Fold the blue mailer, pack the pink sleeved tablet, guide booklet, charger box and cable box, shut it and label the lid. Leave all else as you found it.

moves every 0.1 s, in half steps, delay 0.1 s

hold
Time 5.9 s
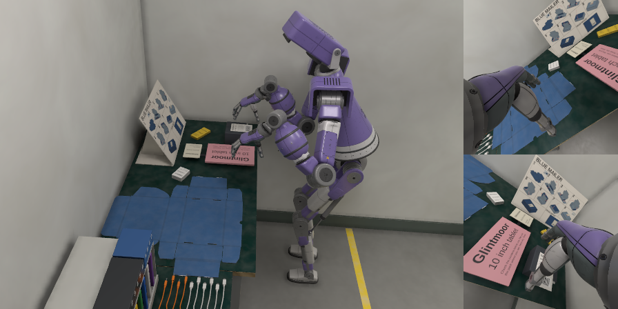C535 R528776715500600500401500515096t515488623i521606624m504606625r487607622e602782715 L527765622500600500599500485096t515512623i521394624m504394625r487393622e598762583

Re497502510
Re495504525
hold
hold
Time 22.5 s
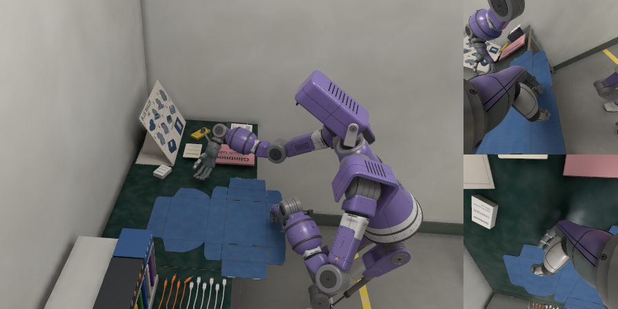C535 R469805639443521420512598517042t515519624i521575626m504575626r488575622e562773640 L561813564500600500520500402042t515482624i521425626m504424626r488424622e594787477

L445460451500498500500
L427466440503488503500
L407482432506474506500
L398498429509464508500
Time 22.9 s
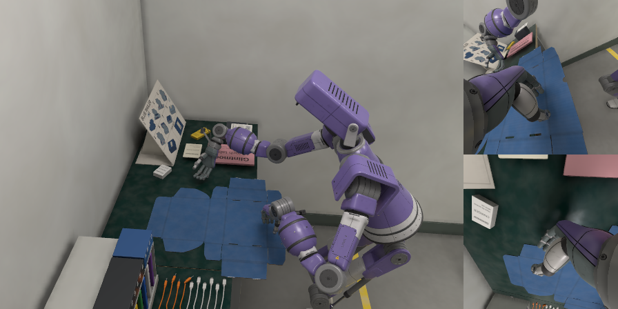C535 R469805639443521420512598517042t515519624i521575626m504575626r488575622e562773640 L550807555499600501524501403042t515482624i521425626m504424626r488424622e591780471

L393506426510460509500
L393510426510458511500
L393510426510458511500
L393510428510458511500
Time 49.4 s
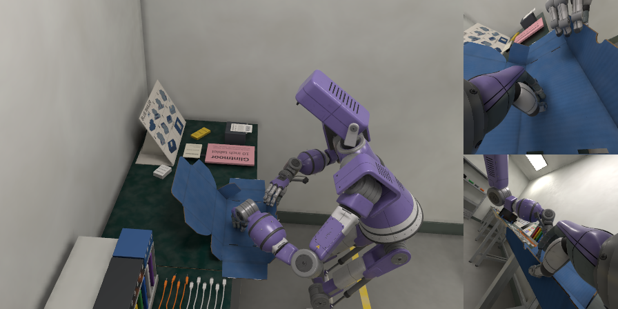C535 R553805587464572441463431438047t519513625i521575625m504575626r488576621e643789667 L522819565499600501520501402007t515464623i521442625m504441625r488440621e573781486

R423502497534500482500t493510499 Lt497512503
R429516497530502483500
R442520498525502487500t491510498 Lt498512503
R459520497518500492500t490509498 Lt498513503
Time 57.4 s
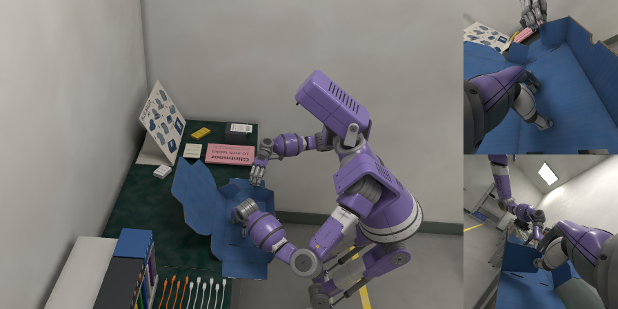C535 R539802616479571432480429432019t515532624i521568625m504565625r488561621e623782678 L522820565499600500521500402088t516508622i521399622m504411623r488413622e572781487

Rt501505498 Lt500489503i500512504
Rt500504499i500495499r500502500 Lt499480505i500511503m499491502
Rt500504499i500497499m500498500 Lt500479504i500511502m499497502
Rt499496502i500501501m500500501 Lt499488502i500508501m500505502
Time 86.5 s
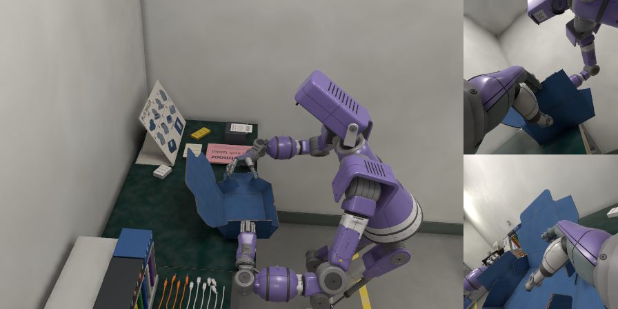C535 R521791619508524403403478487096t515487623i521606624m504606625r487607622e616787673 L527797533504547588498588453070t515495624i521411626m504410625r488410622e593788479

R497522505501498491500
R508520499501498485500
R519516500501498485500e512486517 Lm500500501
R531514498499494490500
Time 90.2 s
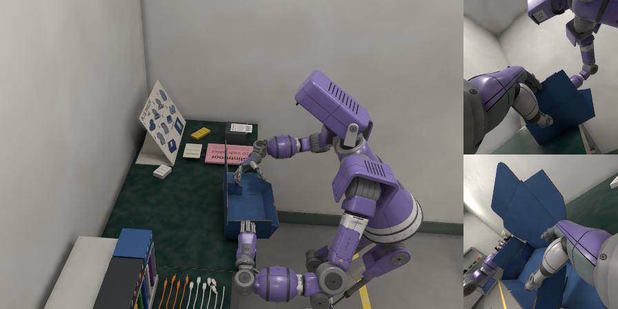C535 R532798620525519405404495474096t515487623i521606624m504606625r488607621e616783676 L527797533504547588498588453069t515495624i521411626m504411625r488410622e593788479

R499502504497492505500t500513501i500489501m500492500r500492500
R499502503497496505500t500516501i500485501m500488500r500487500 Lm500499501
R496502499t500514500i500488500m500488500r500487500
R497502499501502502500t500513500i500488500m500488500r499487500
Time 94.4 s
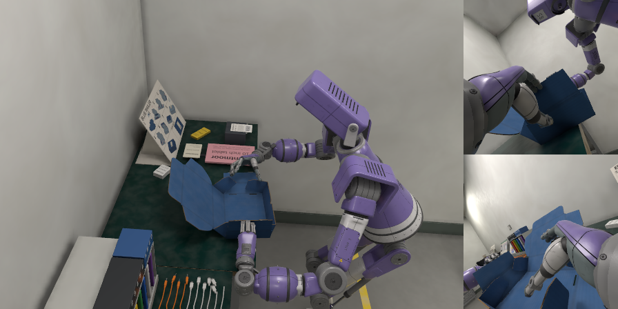C535 R526791618497526404407463493096t514482621i521604625m504606625r488607621e623789671 L527797533504547588498588453070t515495624i521411626m504410626r488410622e593788479

hold
hold
hold
R462502500500490487500t500505501i500495500m500495500r500494500 Lm500500499
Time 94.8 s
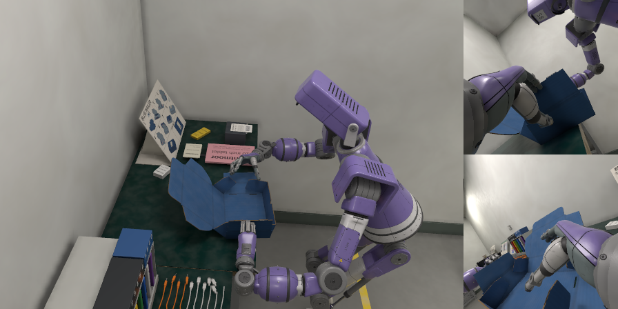C535 R526790618497526403407463493096t515487623i521604625m504606625r488607621e623789671 L527797533504547588498588453070t515495624i521411626m504411626r488410622e593788479

R424508500498482475500
R412520502500482475500t500504501i500497500m500495500r500494500
R429532501500488481500t500505500m500495500r500496500
R466528501501494485500i500504498
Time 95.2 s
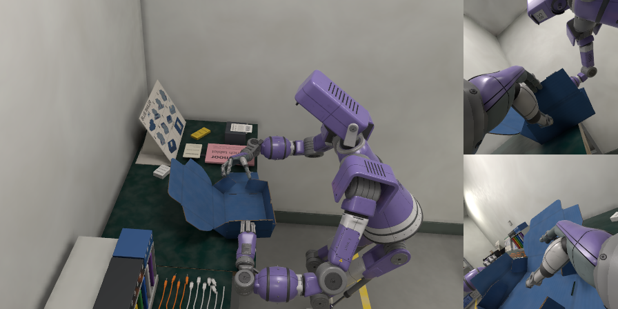C535 R515792618510524404405475484091t515492624i521596627m504601625r488601621e606786670 L527797533504547588498588453069t515495624i521411626m504411625r488410622e593788479

R503518501502498487500t500503500i500505498
R526510502501500491500t500507501i500504499m500497500
R534506499t500500501i500502498m499500500 Lm500500501
R535502499500498500500t500499500e533498516
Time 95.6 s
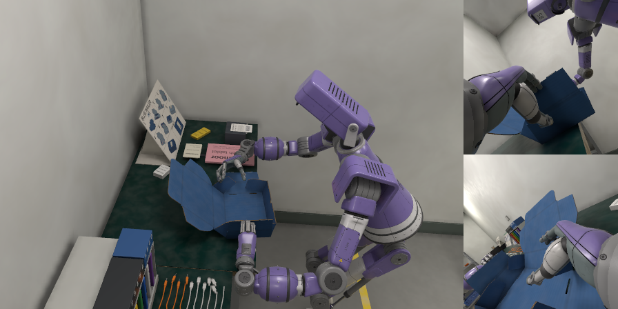C535 R513796619515523404403484481084t515497624i521596627m504597625r488598621e602786669 L527797533504547588498588453069t515495624i521411626m504411625r488410622e593788479

R536502500m500501500e531496517
R537504502e530496513
R536506500499496498500r499499501e529498509
R536508500497496492500e525496511 Lm500499500
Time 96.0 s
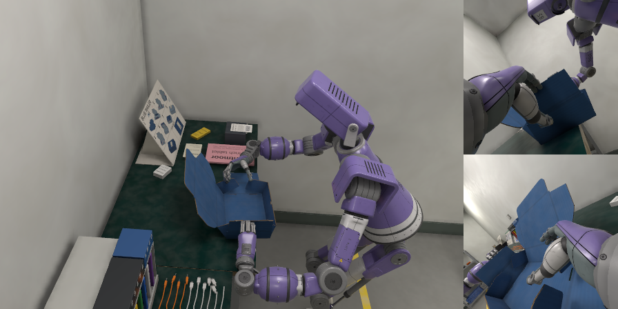C535 R520797619516524404403484480086t515497624i521597625m504597625r488599621e609785672 L527797533504547588498588453069t515495624i521411626m504411626r488410622e593788479

R534510499498494488500
R530510501499496485500
R523510501499496485500
R513508502499498490500
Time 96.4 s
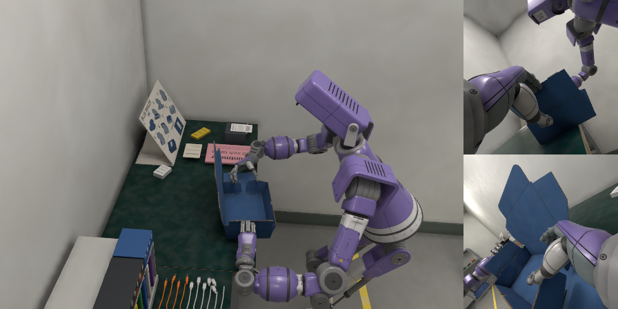C535 R527798619521522405403491477086t515496624i521597625m504597625r488598622e614784675 L527797533504547588498588453069t515495624i521411626m504411626r488410622e593788479

R504504501 Lm499498500
hold
Rr498500500
Rt500503500i500497500m500497500r499498500
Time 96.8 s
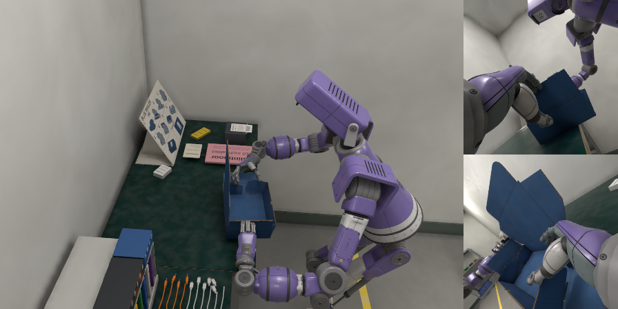C535 R529799619522520405403494476086t515496624i521597625m504597625r488598622e615783676 L528797533504547588498588453070t515495624i521411626m503410626r488410622e593788479

R500504500500498506500t500509500i500491500m500491500r499493500 Lm500499499
R501508502500498513500t500512500i500488500m500488500r499489500 Lm501499499
R501508502499500511500t500512500i500488500m500488500r499489500
R500506500498500507500t500512500i500488500m500488500r499489500
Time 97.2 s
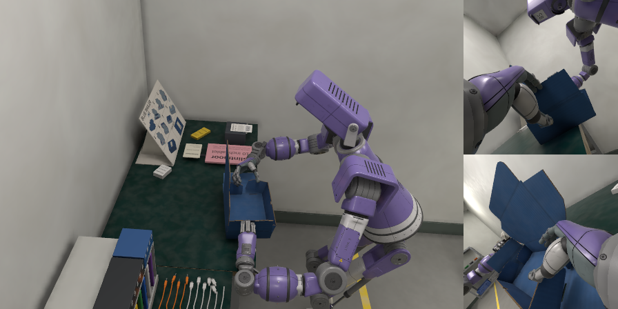C535 R529800619522521405404490475070t515504624i521589625m504589625r488592622e615784675 L527797533504547588498588453070t515495624i521411626m503410625r488410622e593788479

R497506499t500511500i500490500m500489500r499488500
R497506499499500504500t499503500i500495500m500495500r499488500 Lm500500501
R497508499500502506500t499502500i500497500m500496500r499495500
R499508498500502506500t499503500r499495500
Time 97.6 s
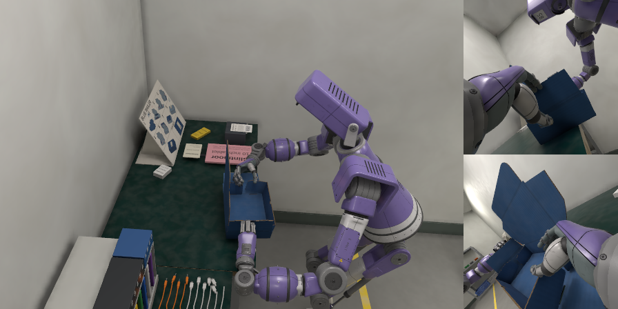C535 R529800619521522405404484475045t516516625i521576625m504576625r489580622e614786673 L527797533504547588498588453070t515495624i521411626m504410625r488410622e593788479

R499508498501502504500t499500500i500499500m500499500r499496500
R497510499501502504500t499504500i500496500m500498500
R497510497499502504500t499509498i500494499m500497499
R497510497499502504500t499510498i500494499 Lm500501500
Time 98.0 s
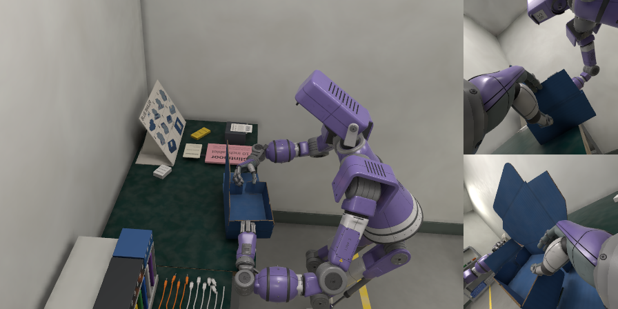C535 R528801619519523405405480477041t517519625i521574625m504574625r489577622e615787672 L528797533504547588498588453070t515495624i521411626m504410625r488410622e593788479

R497510499499504504500t499506499i500498500m500499500
R497510499499504504500t499500500i500501500
R497510497501504504500t499497501i500503501m500501501
R497512497502504506500t499496501m500501500
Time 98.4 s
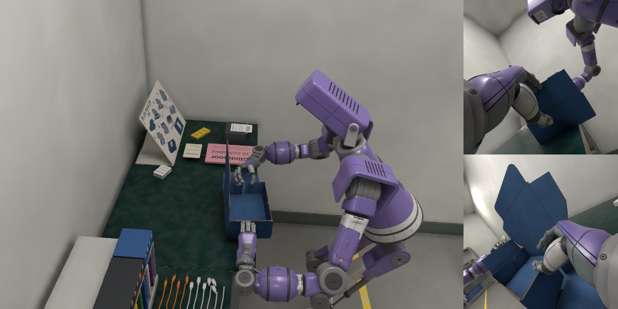C535 R528802618515524404406475479029t517527623i521570625m504572625r489575622e615789670 L528797533504547588498588453069t515495624i521411626m504411625r488410622e593788479

R497514497501504508500t498495501i500502500m500501500 Lm500499500
R497514497501504508500m500501500
Rt497495500i500501500
Ri500501500
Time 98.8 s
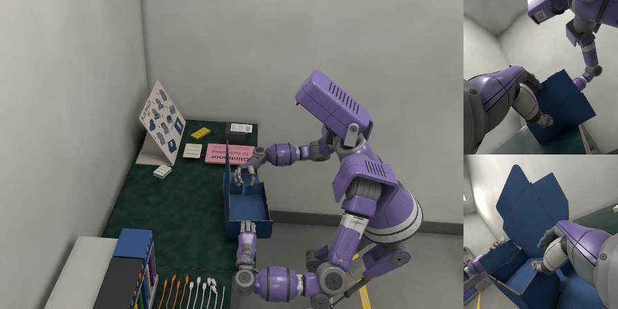C535 R527803617511526404407468481031t518526624i521572625m504573625r489575622e616790668 L528797533504547588498588453069t515495624i521411626m504411625r488410622e593788479

hold
Rt497494501
hold
Rm500501500
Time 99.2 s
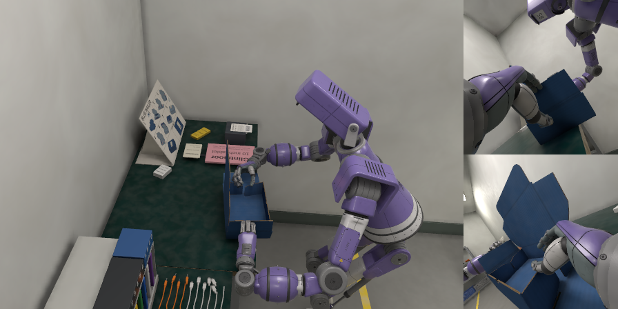C535 R527803617511526404407468481034t518524624i521573625m504573625r489575622e616790668 L528797533504547588498588453069t515495624i521411626m504411625r488410622e593788479

Ri500501500
L499500503
L501500510500498500500
L505500521500496500500m499499500
L512500534500492500500
L513502544500490500500m500499500e532512500
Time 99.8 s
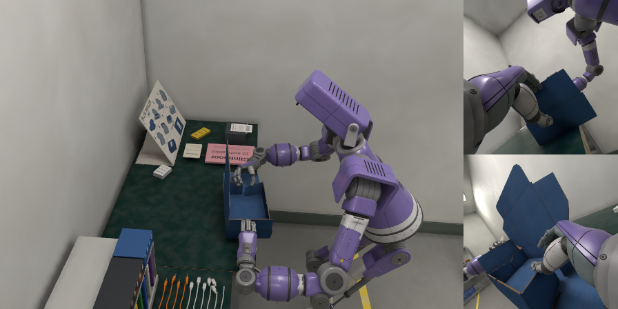C535 R527803617511526404407468481035t518524624i521574625m504574625r489575622e616790668 L528797535503547588498588453069t515495624i521411626m504411625r488410622e594789479

L510504549500490500500
L504504549496490501500
L498506549485494501500
L489508550474498498500
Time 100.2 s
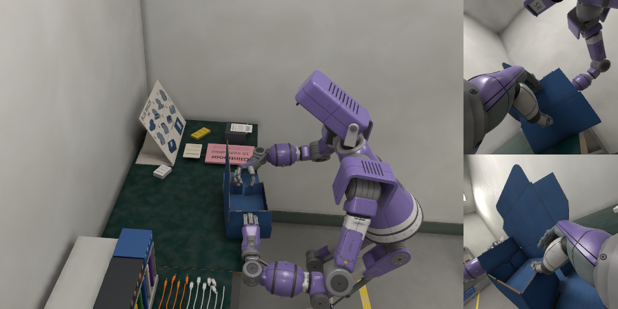C535 R527803617511526404407468481035t518524624i521574625m504574625r489575622e616790668 L530797545497548588502588452070t515495624i521411625m504410625r488410622e600792480

L483510550470500498500m500501500
L481510549468500498500
L484508539474498498500
L488506527483498499500
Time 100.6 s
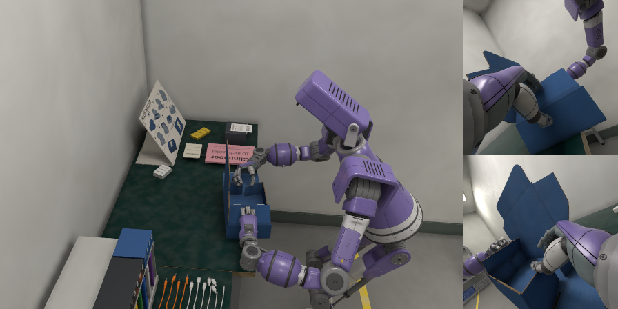C535 R527803617511526404407468481035t518524624i521574625m504574625r489575622e616790668 L528800553497562578503578438069t515495624i521411625m504412625r488410622e595790479

L492506513492500501500m500499501
L496502506
Lm500499501
hold
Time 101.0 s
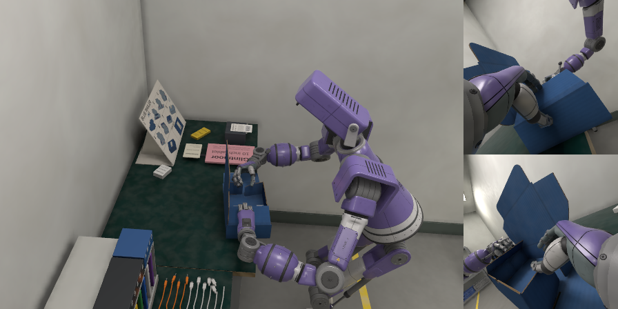C535 R527803617511526404407468481035t518524624i521574625m504574625r489575622e616790668 L526801558496570571503571430069t515495624i521411625m504411625r488410622e592789480

L499504504493500498500t500498500i500502500m500502500r500502500
L501518515461500496500t500492500i500508500m500508500r500508500
L501530523429500497500t500488500i500512500m500512500r500512500
L499530517429498497500t500501500i500511500m500512500r500511500
